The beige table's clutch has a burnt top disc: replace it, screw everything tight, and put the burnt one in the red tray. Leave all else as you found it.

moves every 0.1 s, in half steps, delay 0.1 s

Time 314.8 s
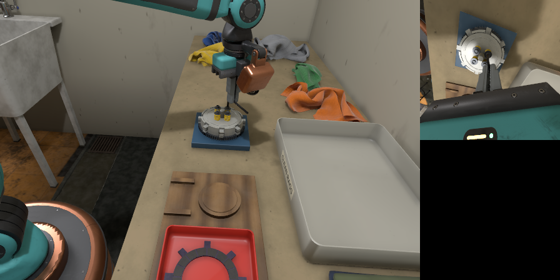C537 R518586410501600500588499548004

R508484507500426500500
R511488509500392500500
R510490510501376498500
R508492512501368499500
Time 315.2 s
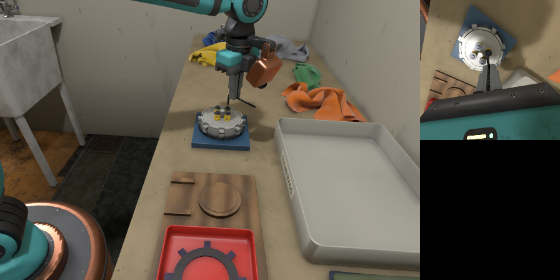C537 R519584411501600500566499575004

R503494512502366499500
R498496513500366500500
R494496511500366500500
R489498509500366500500
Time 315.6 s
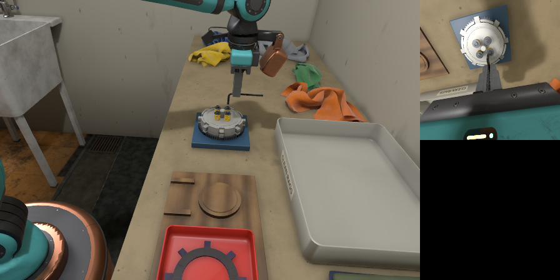C537 R520583413501600501495499600004

R486498507502366500500
R482498505502364501500
R479496502500364500500
R476498497500364500500
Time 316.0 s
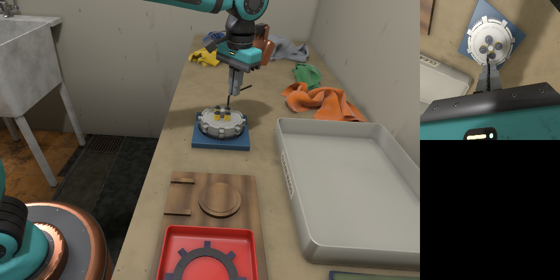C537 R518583415499600501425499567004

R474498494500366500500
R473498490500366500500
R476498485500366500500
R477500480500366500500
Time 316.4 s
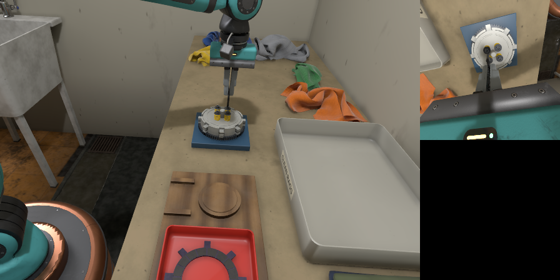C537 R514583414499600500401499484004

R479504478500366500500
R480506477500364500500
R484508478500372500500
R491504487498408501500
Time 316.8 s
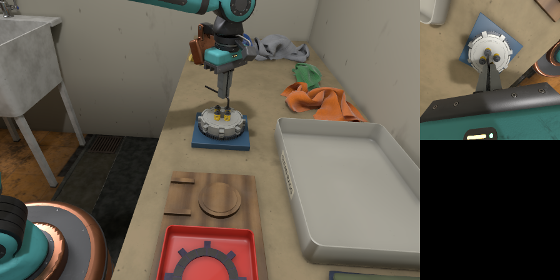C537 R511584411499600500435499424004

R496500493
hold
hold
hold
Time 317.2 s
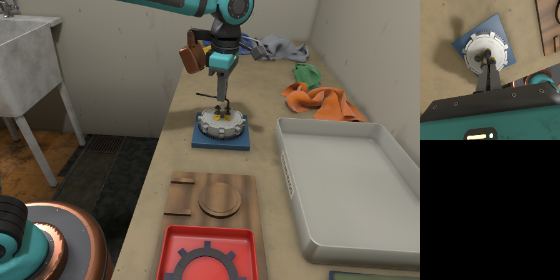C537 R510585409499600499469498405004

R498502501500504500500
R501506502500506500500
R501508502502510499500
R501506502502512499500
R498504501500514500500
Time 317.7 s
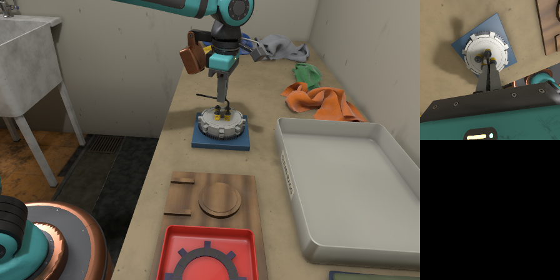C537 R510586409499600499467498406004

R498504501500518500500
R499502503500528500500
R502500506500542500500
R504500509500572500500
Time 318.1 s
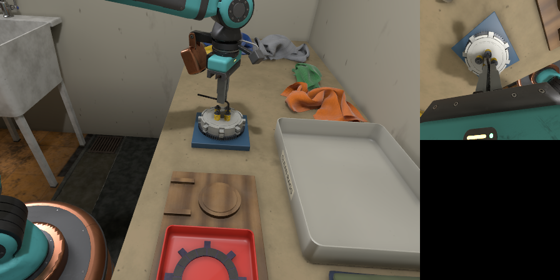C537 R510586410499600499454499411004

R510500513500602500500
R515500514500622500500
R518500510501630501500
R521500505502632501500
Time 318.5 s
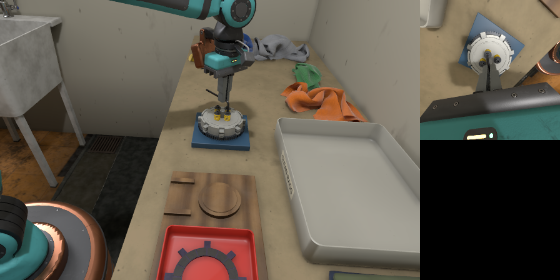C537 R512587412499600499418499442004

R522500501501634498500
R521500497500634498500
R522500493498634498500
R520500487500634500500
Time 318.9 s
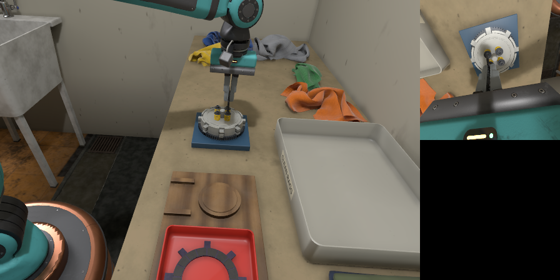C537 R516587412498600501401498516004

R517500483500634500500
R513500480499634498500
R509500478499634499500
R506500477497634500500
